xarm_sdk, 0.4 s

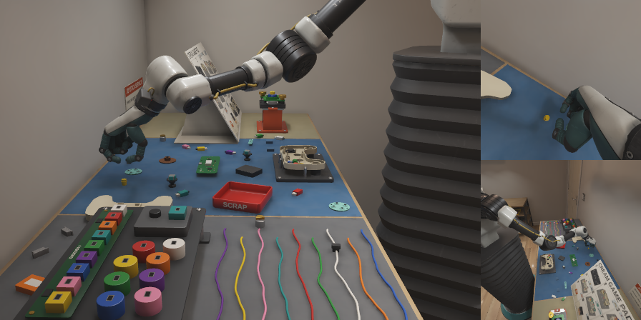R 432 -644 45, 0 0 -100, 40 -92 0, 4, tips 18 33 106, 18 61 108, 6 44 74, -10 40 66, -22 39 59. Base. Camera 1128 82 372, -81 -49 -31, -52 86 0
arm.set_servo_cartesian([432.3, -643.6, 44.5, 180.0, 0.0, 23.7])
arm.set_gripper_position(37)
arm.move_thumb(17.7, 33.1, 106.2)
arm.move_index(18.2, 60.8, 108.1)
arm.move_middle(5.8, 43.8, 74.2)
arm.move_ring(-10.3, 40.3, 65.6)
arm.move_little(-21.6, 39.2, 59.1)
base.move(0.0, 0.0, 0.0)

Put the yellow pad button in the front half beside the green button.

arm.set_servo_cartesian([436.8, -642.7, 42.9, 180.1, 0.1, 23.7])
arm.set_gripper_position(31)
arm.move_thumb(17.7, 33.2, 106.2)
arm.move_index(17.4, 60.7, 107.6)
arm.move_middle(5.7, 44.0, 74.5)
arm.move_ring(-10.4, 40.4, 65.8)
arm.move_little(-21.4, 39.2, 59.0)
